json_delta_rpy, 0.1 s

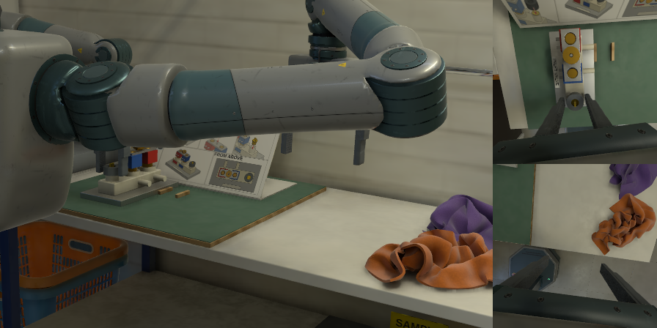R 417 -434 220, 0 0 -100, 0 -100 0, 128. L 524 133 83, 0 0 -100, 8 -100 0, 50. Base. Camera -775 -967 495, 84 49 -23, 51 -86 4

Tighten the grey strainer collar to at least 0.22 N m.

{"left": {"position": {"x": -0.2, "y": 0.1, "z": -0.5}, "rotation": {"roll": -0.2, "pitch": -0.4, "yaw": 12.3}}}
